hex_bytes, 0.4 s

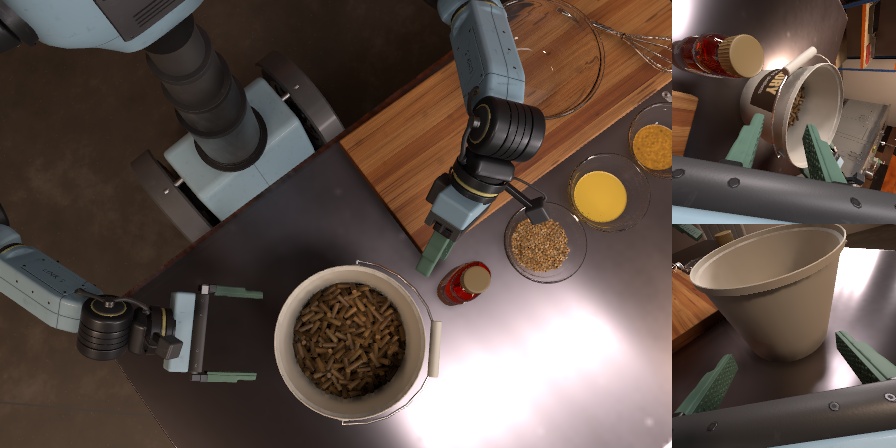R -141 936 -22, 91 42 -6, -7 0 -100, 110. L 125 834 85, -31 69 -65, -54 -70 -48, 45. Camera 1047, -1 99 16, 100 1 0

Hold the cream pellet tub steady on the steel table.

7F380782B8128017F50008007F98497FC7F37A7984
